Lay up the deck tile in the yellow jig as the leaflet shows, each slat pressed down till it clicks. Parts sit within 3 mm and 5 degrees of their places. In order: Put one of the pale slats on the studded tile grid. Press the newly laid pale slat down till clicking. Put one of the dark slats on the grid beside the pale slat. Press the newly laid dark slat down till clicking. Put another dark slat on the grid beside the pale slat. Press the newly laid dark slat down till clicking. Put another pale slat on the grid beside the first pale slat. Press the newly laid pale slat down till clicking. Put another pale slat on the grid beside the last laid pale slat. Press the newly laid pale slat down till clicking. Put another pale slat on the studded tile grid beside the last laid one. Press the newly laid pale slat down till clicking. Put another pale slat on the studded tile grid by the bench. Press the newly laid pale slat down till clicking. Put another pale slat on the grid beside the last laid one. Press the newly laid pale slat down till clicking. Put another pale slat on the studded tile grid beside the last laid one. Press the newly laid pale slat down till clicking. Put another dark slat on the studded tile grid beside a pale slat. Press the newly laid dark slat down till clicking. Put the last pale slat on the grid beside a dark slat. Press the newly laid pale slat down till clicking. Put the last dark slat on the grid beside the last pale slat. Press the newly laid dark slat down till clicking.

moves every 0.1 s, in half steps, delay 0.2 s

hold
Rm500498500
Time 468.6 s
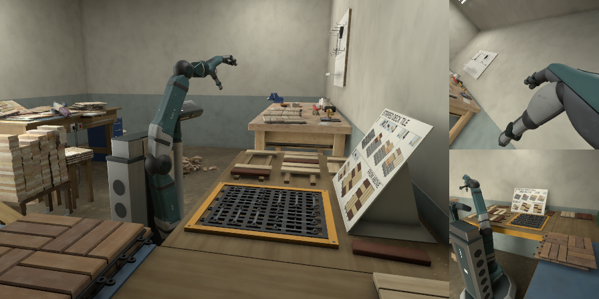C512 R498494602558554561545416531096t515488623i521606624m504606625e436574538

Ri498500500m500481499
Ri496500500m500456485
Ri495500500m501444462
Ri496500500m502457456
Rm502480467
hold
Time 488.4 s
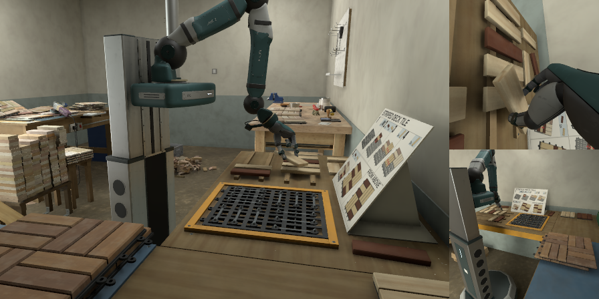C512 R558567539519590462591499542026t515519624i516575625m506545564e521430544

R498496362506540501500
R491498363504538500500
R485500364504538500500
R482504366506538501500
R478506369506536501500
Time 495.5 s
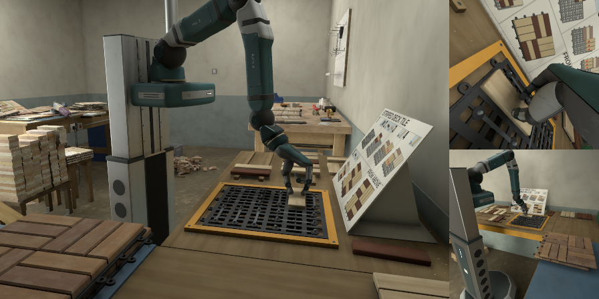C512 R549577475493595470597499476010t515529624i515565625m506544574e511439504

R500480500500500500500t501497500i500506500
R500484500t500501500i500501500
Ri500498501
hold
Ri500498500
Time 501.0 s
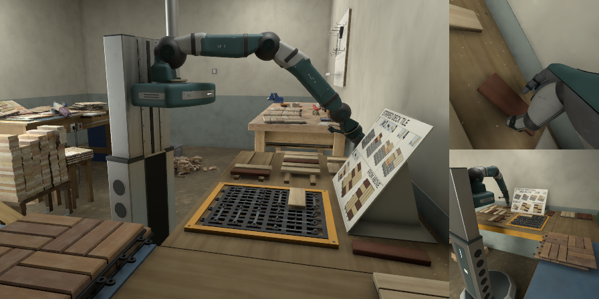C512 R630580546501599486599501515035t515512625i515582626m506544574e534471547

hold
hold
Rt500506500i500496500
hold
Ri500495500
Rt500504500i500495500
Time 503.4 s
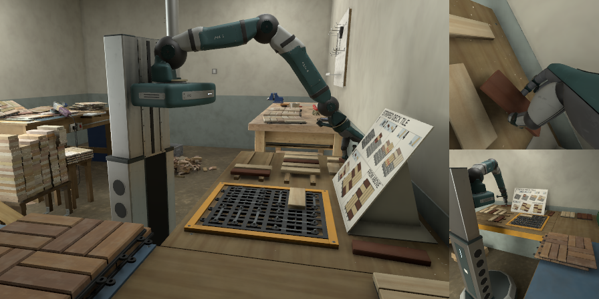C512 R613573551503599486598499517026t515519624i516574626m506545563e530450549

R380490485498500499500
R387488454495504497500
R404486424493506493500
R416484404491510492500
R424486394491514492500
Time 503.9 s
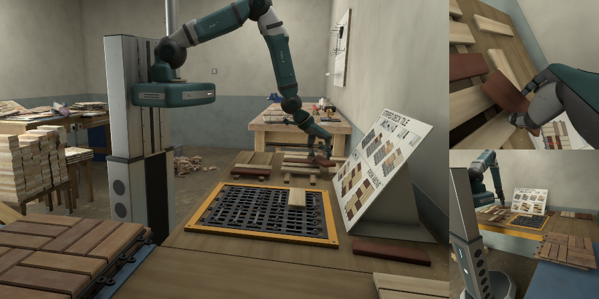C512 R582569543507598483599495516026t515519624i516574626m506545563e523434546

R427488394489516491500
R426488391489518491500
R425490390488518493500
R425494390486520492500
R426496388485522493500
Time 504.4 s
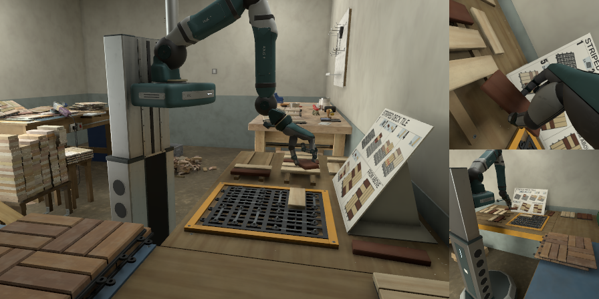C512 R561565516512595472599488502026t515519624i516574626m506545563e518430529

R426500388484522495500
R428502392484522495500
R435506403486522496500
R443512418488518497500
R456514438491514499500
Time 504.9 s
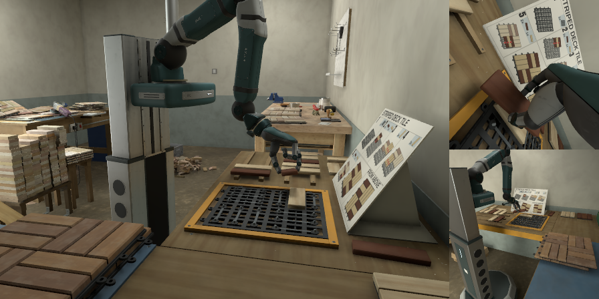C512 R542565489511590458597481484026t515519624i516574626m506545563e511433510

R472514457494510499500
R486510477
hold
R498500496499500502500
hold
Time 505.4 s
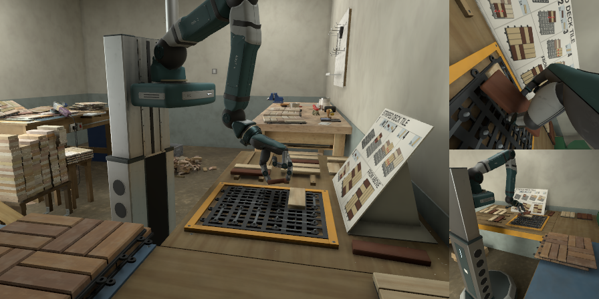C512 R536568479508588453595479478026t515519624i516574626m506545563e509438502

hold
R501512498501502498500
R503524499
R503530499
R501528498
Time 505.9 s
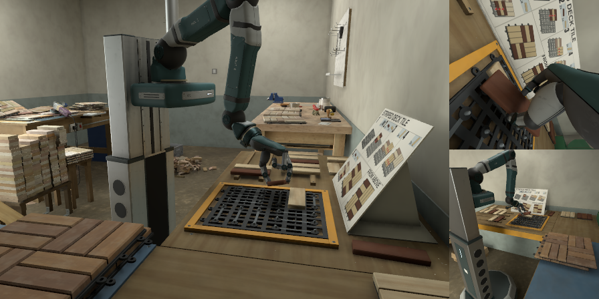C512 R536571479508588453595479477026t515519624i516574626m506545563e509440501

R502524497
R504520498t502514498
R503512499
R500504500
hold
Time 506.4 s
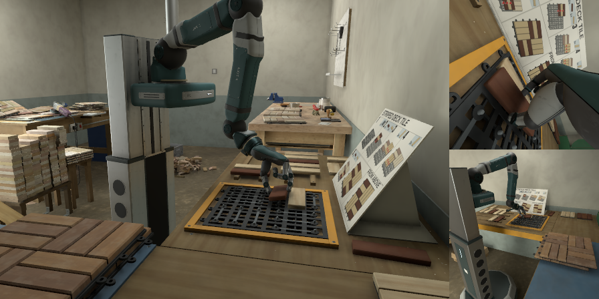C512 R536577478508588453595479477026t516518624i516574626m506545563e511447500

hold
R500500500501498503500
R500502500500498504500
R501504498
R501508498
hold
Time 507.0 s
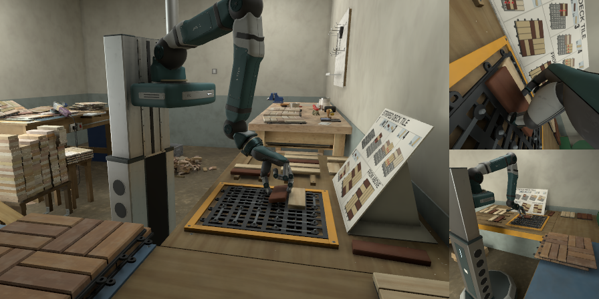C512 R536577478507588453596481478026t517519624i516574626m506545563e511447500

hold
hold
Rt500511498i500489498
Rt500504500i500496500
R503500499t500499500i500501500
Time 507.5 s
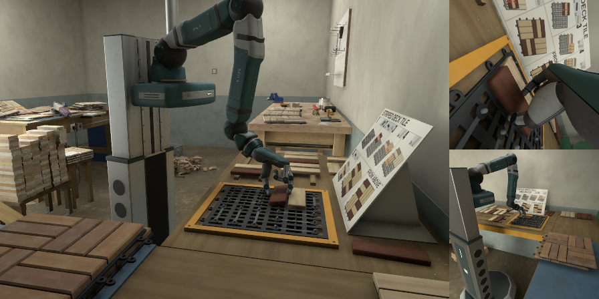C512 R537578478507588453596481478026t517519624i516574626m506545563e511447500

Rt500497500i501503500
R500500500t500496500i500504500
Ri500504500
Rt500498500m500499504
Rm500498507
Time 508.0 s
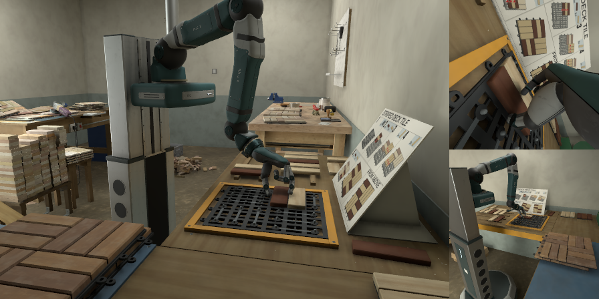C512 R537578478507588453596481478032t516515625i516579626m506545563e511447500

Rt499498500i500502500m500498508
Rm500500506
R500498500m500501505
R500486500
R497474501501500503500
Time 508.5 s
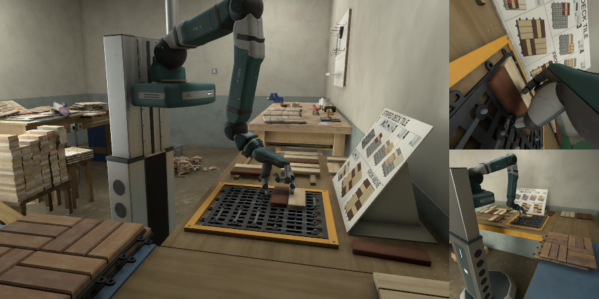C512 R537578478507588453596481478034t515513625i516581626m506543572e511447500

R500478500505500508500
R504488498509500512500t500506500i500494500
R504496498511500516500t500512500i500488500
R504498498513500517500t500512500
R506498499510500514500t500511499i500491499
